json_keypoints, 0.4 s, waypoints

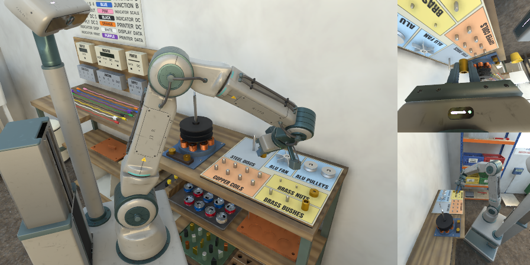R 487 60 153, -5 64 -76, -100 -7 1, 21. Base. Camera 78 -622 668, 23 84 -49, 96 -29 -4
{"arm": {"points": [492.6, -17.5, 244.9, 506.8, 61.2, 153.2, 466.3, 58.3, 153.4]}, "base": [0.0, 0.0, 0.000]}

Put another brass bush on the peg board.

{"arm": {"points": [532.9, -108.1, 183.4, 539.6, -30.2, 91.2, 510.6, -32.9, 91.4]}, "base": [0.1, 0.0, 0.000]}
